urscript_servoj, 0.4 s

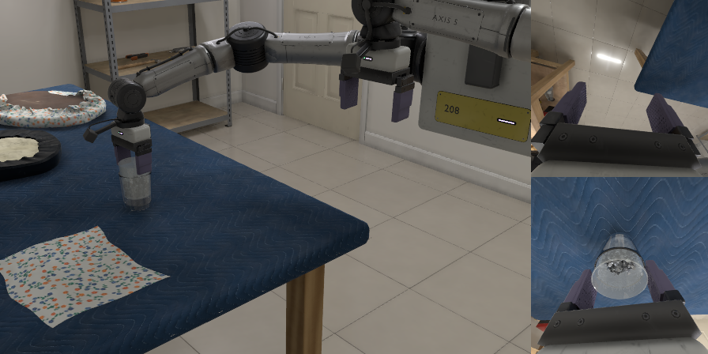R joints 93 65 -114 53 104 -74 -14, 527 -665 114, 1 0 -100, 0 -100 0, 75. L joints 110 13 -86 96 111 -96 84, 448 -30 377, 0 0 -100, 0 -100 0, 94. Torso joints 372. Base. Camera 1284 527 684, -65 -64 -41, -70 72 -1
servoj([1.6232, 1.1298, -1.9811, 0.9294, 1.8159, -1.2915, -0.2426]) # right
rq_move(51) # right
servoj([1.9266, 0.2280, -1.4985, 1.6692, 1.9331, -1.6830, 1.4746]) # left
rq_move(0) # left
set_torso([0.372])
set_base([0.000, 0.000, 0.0000])

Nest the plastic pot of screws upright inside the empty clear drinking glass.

servoj([1.6134, 1.1302, -1.9813, 0.9308, 1.8182, -1.2815, -0.2424]) # right
rq_move(0) # right
servoj([1.9273, 0.2290, -1.4979, 1.6702, 1.9343, -1.6839, 1.4749]) # left
